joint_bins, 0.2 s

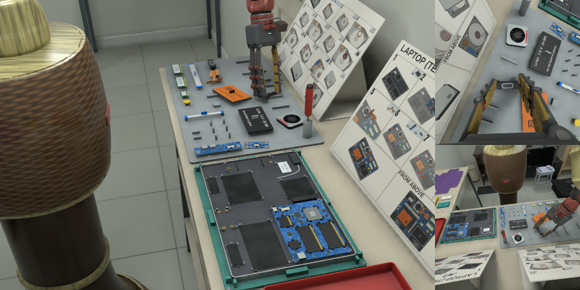R joints -28 51 31 66 -29 45 -70, 628 213 890, 4 -37 -93, -85 -49 16, 55. Torso joints 412. Camera 384 -1005 1539, 6 82 -56, 99 -10 -5

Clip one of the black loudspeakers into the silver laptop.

129 117 130 136 128 127 129 95 128
